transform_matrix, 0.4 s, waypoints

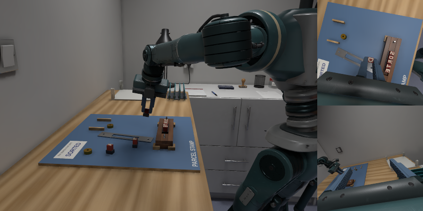R 399 -2 318, 49 87 -7, 87 -49 -4, 110. L 258 465 112, 38 -5 -92, -52 -84 -16, 15. Base. Camera -451 830 363, 83 -48 -29, -50 -87 1
right matrix: 0.071 0.869 0.490 0.399 0.040 -0.494 0.869 -0.002 0.997 -0.042 -0.070 0.318; gripper: 0.110
left matrix: 0.766 -0.519 0.378 0.258 -0.542 -0.839 -0.054 0.465 0.346 -0.163 -0.924 0.112; gripper: 0.015
base: 0.000 0.000 0.000

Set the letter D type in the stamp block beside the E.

right matrix: 0.071 0.868 0.491 0.400 0.040 -0.494 0.868 -0.002 0.997 -0.042 -0.070 0.318
left matrix: 0.728 -0.555 0.402 0.187 -0.495 -0.831 -0.253 0.440 0.475 -0.015 -0.880 0.097; gripper: 0.011
